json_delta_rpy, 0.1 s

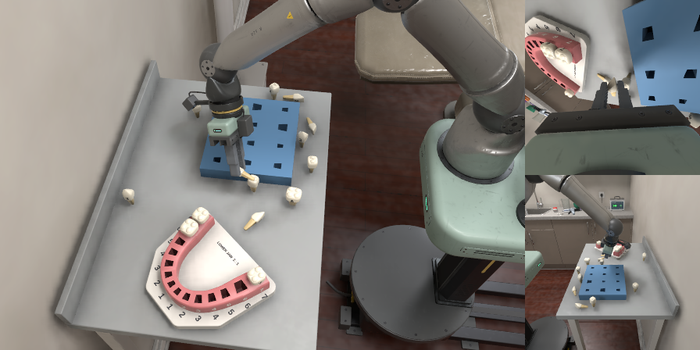R 555 116 87, -20 47 -86, -24 -88 -42, 17. Base. Camera 428 694 904, 7 -57 -82, -99 -13 0

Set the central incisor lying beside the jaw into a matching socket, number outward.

{"arm": {"position": {"x": -5.3, "y": -8.6, "z": 2.5}, "rotation": {"roll": 2.9, "pitch": -4.1, "yaw": 4.6}, "grip": 0.13}}
